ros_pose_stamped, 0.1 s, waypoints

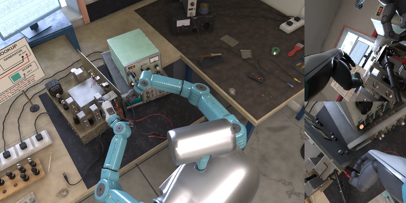R 657 -121 200, 26 84 -47, 19 -52 -83, 0, tips 18 35 107, 19 55 108, 6 45 62. L 682 10 263, 79 10 -60, -60 32 -73, 11, tips 17 -28 106, 18 -65 107, 6 -43 74. Base. Camera -128 361 1389, 45 -40 -80, -71 -70 -5
right_pose: {position: {x: 0.6568, y: -0.1211, z: 0.1997}, orientation: {x: -0.858, y: -0.019, z: -0.161, w: 0.488}}
right_gripper: {position: 0.0003}
right_thumb: {thumb_x: 0.0177, thumb_y: 0.0349, thumb_z: 0.1065}
right_index: {index_x: 0.0192, index_y: 0.0555, index_z: 0.1083}
right_middle: {middle_x: 0.0064, middle_y: 0.0449, middle_z: 0.0625}
left_pose: {position: {x: 0.6821, y: 0.0096, z: 0.2629}, orientation: {x: -0.540, y: 0.713, z: -0.221, w: 0.389}}
left_gripper: {position: 0.0109}
left_thumb: {thumb_x: 0.0173, thumb_y: -0.0283, thumb_z: 0.1064}
left_index: {index_x: 0.0177, index_y: -0.0651, index_z: 0.1075}
left_middle: {middle_x: 0.0058, middle_y: -0.0433, middle_z: 0.0739}
base: {forward: 0.0000, left: 0.0000, turn_left: 0.000}

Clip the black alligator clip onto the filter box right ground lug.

right_pose: {position: {x: 0.6599, y: -0.1211, z: 0.1992}, orientation: {x: -0.900, y: -0.026, z: -0.184, w: 0.395}}
right_gripper: {position: 0.0000}
right_thumb: {thumb_x: 0.0193, thumb_y: 0.0474, thumb_z: 0.1005}
right_index: {index_x: 0.0216, index_y: 0.0413, index_z: 0.0981}
right_middle: {middle_x: 0.0064, middle_y: 0.0449, middle_z: 0.0629}
left_pose: {position: {x: 0.6821, y: 0.0095, z: 0.2629}, orientation: {x: -0.540, y: 0.714, z: -0.221, w: 0.386}}
left_gripper: {position: 0.0117}
left_thumb: {thumb_x: 0.0180, thumb_y: -0.0282, thumb_z: 0.1062}
left_index: {index_x: 0.0169, index_y: -0.0656, index_z: 0.1078}
left_middle: {middle_x: 0.0058, middle_y: -0.0441, middle_z: 0.0742}
base: {forward: -0.0001, left: -0.0007, turn_left: 0.000}
